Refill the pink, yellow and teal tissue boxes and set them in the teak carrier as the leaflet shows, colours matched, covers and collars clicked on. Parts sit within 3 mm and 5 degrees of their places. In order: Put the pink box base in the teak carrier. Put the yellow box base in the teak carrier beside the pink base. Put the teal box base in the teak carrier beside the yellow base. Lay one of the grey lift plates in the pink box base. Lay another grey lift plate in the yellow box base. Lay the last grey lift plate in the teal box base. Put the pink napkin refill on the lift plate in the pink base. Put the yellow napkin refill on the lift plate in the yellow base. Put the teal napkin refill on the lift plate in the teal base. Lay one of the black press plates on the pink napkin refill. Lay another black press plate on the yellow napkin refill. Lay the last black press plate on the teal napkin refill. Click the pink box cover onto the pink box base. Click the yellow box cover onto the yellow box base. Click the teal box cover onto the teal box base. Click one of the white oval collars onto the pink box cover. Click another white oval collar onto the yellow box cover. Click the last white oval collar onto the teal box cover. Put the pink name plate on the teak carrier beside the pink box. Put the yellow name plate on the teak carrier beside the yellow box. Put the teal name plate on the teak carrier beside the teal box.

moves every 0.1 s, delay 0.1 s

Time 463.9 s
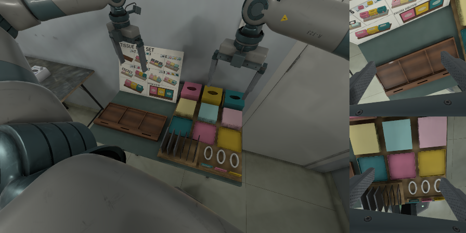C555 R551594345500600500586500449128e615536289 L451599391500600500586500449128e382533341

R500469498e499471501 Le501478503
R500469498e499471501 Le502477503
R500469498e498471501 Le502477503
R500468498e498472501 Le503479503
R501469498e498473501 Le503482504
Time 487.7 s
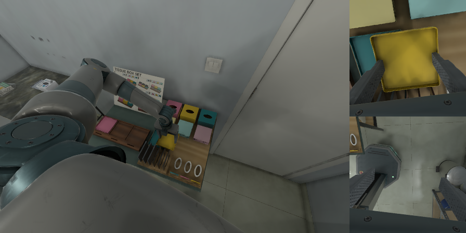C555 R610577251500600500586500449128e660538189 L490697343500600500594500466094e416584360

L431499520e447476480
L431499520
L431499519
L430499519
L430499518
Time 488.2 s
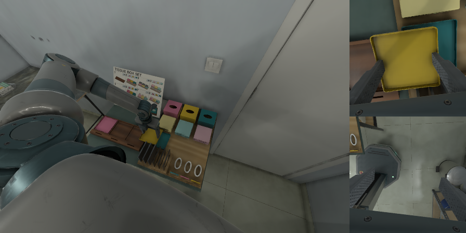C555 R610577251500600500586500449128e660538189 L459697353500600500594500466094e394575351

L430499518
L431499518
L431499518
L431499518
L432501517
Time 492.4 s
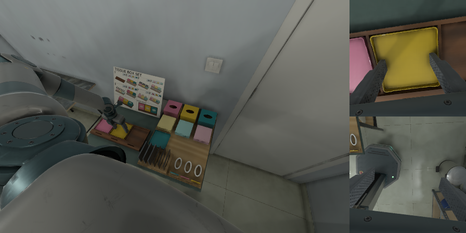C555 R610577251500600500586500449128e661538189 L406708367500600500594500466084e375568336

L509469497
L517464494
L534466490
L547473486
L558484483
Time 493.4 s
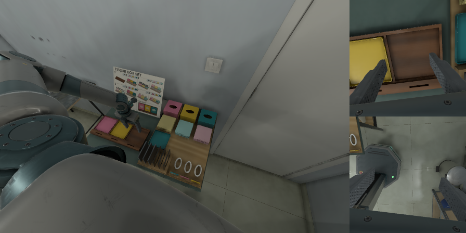C555 R610577251500600500586500449128e661538189 L435694359500600500594500467084e378567340

L565499481e544518531
L565500481
L564502481
L560504482
L548508485
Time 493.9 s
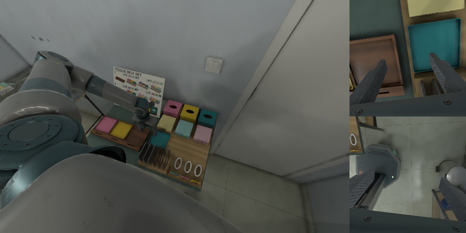C555 R610577251500600500586500449128e660538189 L462694352500600500594500467084e395574352

L533510490
L518508494
hold
hold
hold
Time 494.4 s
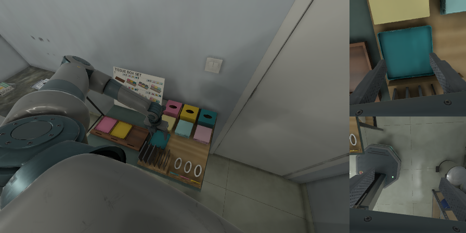C555 R610577251500600500586500449128e660538189 L475697348500600500594500467084e406581357

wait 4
L499500500
hold
hold
hold
L499508500e506503502
L499517500e509507502
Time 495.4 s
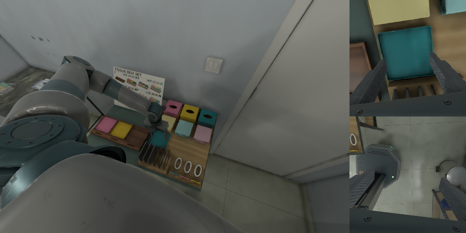C555 R610577251500600500586500449128e660538189 L475697349500600500594500466084e406581357

L499523500
L499523500
L499519499
L499516499
L500511499
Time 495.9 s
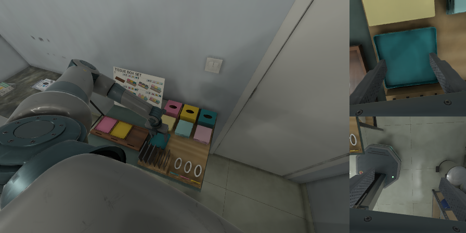C555 R610577251500600500586500449128e660538189 L475706349500600500594500466084e409584357

L500508499
hold
L500502500500500500512
L499500500
hold
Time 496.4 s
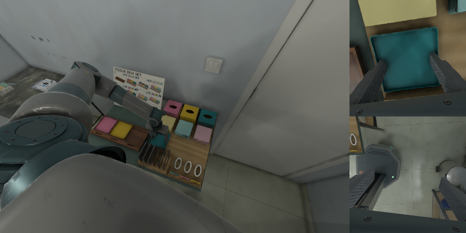C555 R610577251500600500586500449128e660538189 L475709349500600500594500466086e410587357

hold
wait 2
L499491500500500500506
L497481500
L491468502
L482462505e475472497
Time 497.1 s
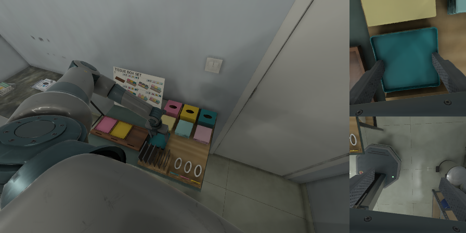C555 R610577251500600500586500449128e660538189 L475707349500600500594500466094e409585357

L466468510e465470491
L451479515e458472484
L439492515500500500500e454477478
L434499514
L432504510
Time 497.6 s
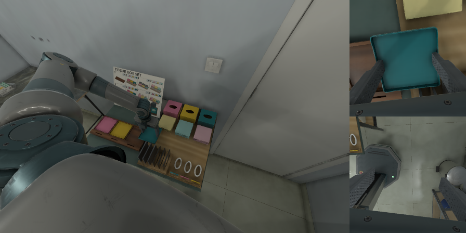C555 R610577251500600500586500449128e660538189 L458696354500600500594500466094e395575352

L434506506
L447510503
L465512501
L482510500
hold
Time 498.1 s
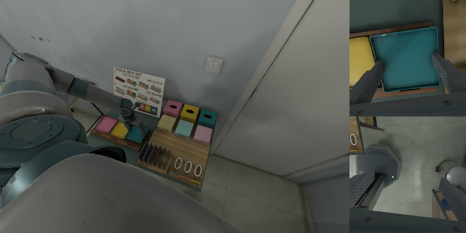C555 R610577251500600500586500449128e661538190 L437700357501600500594499466094e381570342

hold
hold
hold
L500499499
hold
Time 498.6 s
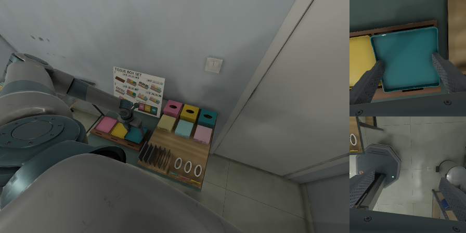C555 R610577251500600500586500449128e661538189 L436701356500600500594500466094e380570342

hold
hold
L501499499
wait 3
L500505500
L499511500
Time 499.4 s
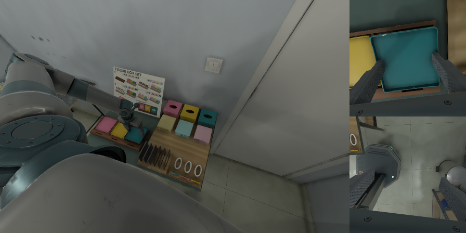C555 R610577251500600500586500449128e661538189 L436701356500600500594500466094e381570342

L499515500
L499514499
L500512499
L500510499
L500507499
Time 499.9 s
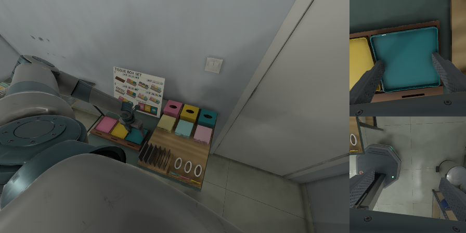C555 R610577251500600500586500449128e661538189 L436705357500600500594500466094e383573343

L500505499
L500502499
hold
L500500499500500500490
hold
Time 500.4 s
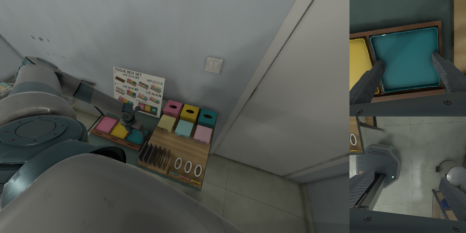C555 R610577251500600500586500449128e661538189 L436708357500600500594500466094e384574344

hold
hold
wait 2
L500491499e499493501
L500481498499499500500
L501471494496495498500
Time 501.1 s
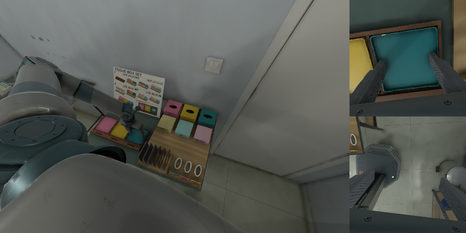C555 R610577251500600500586500449128e661538189 L436707357500600500594500466084e384574344

L502468489491490496538
L503472484487487494500
L504478483485485493500
L504485482484484492500
L505489483484484492500
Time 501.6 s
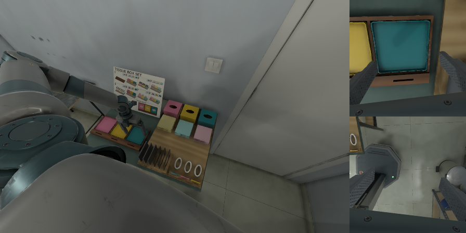C555 R610577251500600500586500449128e661538190 L437696352507599487598490481122e379568341

L505492483484484492500
L506493483484484492500
L505494483484484492500
L505495483484484492500
L506496483484484492500
